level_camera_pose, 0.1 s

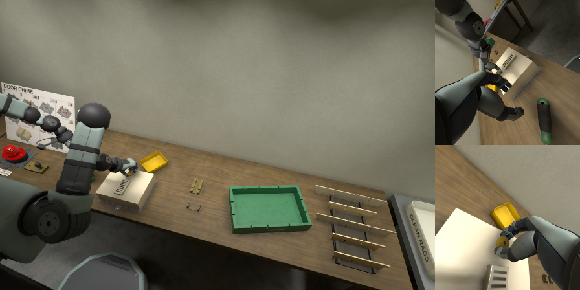R -374 892 649, -1 100 0, 62 1 78, 22, tips 13 21 105, 20 55 105, 6 56 106, -8 34 52. L -569 824 662, -2 100 -1, -96 -2 27, 47, tips 13 -9 104, 20 -69 105, 5 -69 105, -8 -34 55. Base. Camera 972, 3 72 69, 100 -5 0
R407723412499600500562501578022t500500500i500500500m500500500r500500500 L358706415498600499404498527047t500500500i500500500m500500500r500500500 B500500500

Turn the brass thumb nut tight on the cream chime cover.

R407723412500600500591500541007t500505499i499498499m500496499r500500499 L357706415498600499404498527047
